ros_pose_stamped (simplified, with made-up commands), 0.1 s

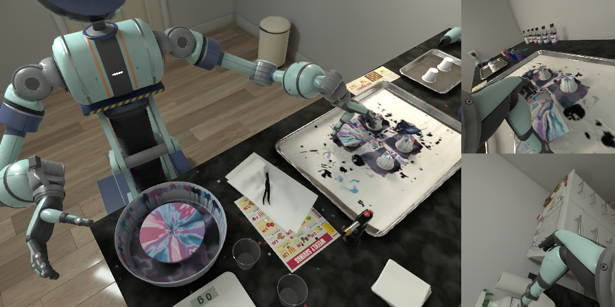R 603 -251 229, 86 50 -2, 49 -85 -20, 96, tips 15 -12 123, 21 106 124, 4 106 125, -13 107 122. L 540 657 66, 22 -3 -97, -23 -97 -2, 96, tips 15 28 113, 21 -122 114, 4 -122 115, -13 -123 111. Camera 1005 -86 846, -57 31 -76, 48 88 0
right_pose: {position: {x: 0.6025, y: -0.2507, z: 0.2290}, orientation: {x: -0.705, y: -0.115, z: -0.653, w: 0.250}}
right_gripper: {position: 0.0960}
right_thumb: {thumb_x: 0.0149, thumb_y: -0.0120, thumb_z: 0.1231}
right_index: {index_x: 0.0211, index_y: 0.1057, index_z: 0.1242}
right_middle: {middle_x: 0.0039, middle_y: 0.1063, middle_z: 0.1253}
right_ring: {ring_x: -0.0126, ring_y: 0.1067, ring_z: 0.1216}
left_pose: {position: {x: 0.5398, y: 0.6566, z: 0.0664}, orientation: {x: 0.987, y: -0.115, z: 0.113, w: 0.003}}
left_gripper: {position: 0.0960}
left_thumb: {thumb_x: 0.0149, thumb_y: 0.0282, thumb_z: 0.1135}
left_index: {index_x: 0.0210, index_y: -0.1218, index_z: 0.1139}
left_middle: {middle_x: 0.0039, middle_y: -0.1222, middle_z: 0.1153}
left_ring: {ring_x: -0.0126, ring_y: -0.1232, ring_z: 0.1112}

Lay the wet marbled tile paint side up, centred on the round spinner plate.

right_pose: {position: {x: 0.6027, y: -0.2507, z: 0.2289}, orientation: {x: -0.705, y: -0.115, z: -0.653, w: 0.250}}
left_pose: {position: {x: 0.5405, y: 0.6563, z: 0.0593}, orientation: {x: 0.987, y: -0.115, z: 0.113, w: 0.003}}
left_thumb: {thumb_x: 0.0152, thumb_y: 0.0282, thumb_z: 0.1134}
left_index: {index_x: 0.0208, index_y: -0.1223, index_z: 0.1142}
left_middle: {middle_x: 0.0039, middle_y: -0.1221, middle_z: 0.1154}
left_ring: {ring_x: -0.0127, ring_y: -0.1231, ring_z: 0.1113}
